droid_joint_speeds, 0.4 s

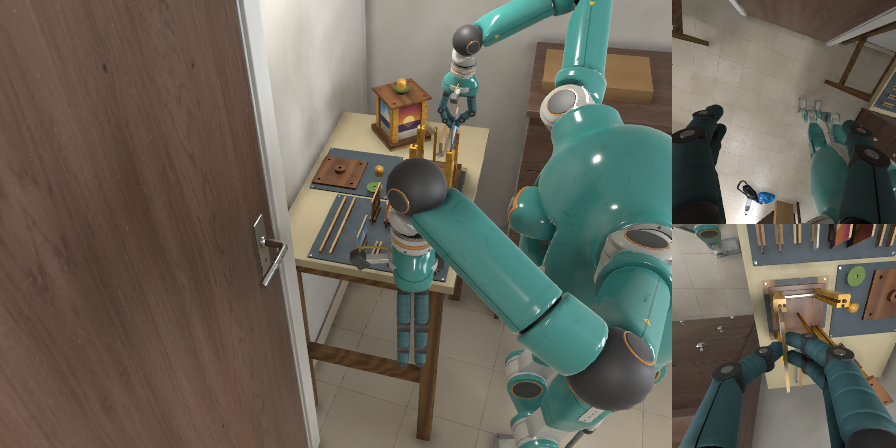R joints 68 134 -65 132 -72 69 -147, 258 -473 224, 5 -8 -100, 97 -25 7, 0, tips 0 -8 145, 12 8 147, -12 8 146. L joints 110 90 -61 98 -65 115 -49, 398 351 417, 0 -1 -100, 0 -100 1, 126, tips 0 75 145, 12 -74 147, -12 -74 147. Torso joints 465. Base. Camera 430 937 1111, 9 -74 -66, -100 -7 -5

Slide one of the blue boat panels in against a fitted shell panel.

[0.05, 0.06, -0.16, -0.12, 0.18, -0.11, -0.26, 1.00, 0.000, 0.000, 0.000, 0.000, 0.000, 0.000, 0.000, 0.000, 0.000, 0.00, 0.00, 0.00, 0.00, 0.00, 0.00, 0.00, 0.00, 0.000, 0.000, 0.000, 0.000, 0.000, 0.000, 0.000, 0.000, 0.000, 0.000, 0.000, 0.000, 0.000]
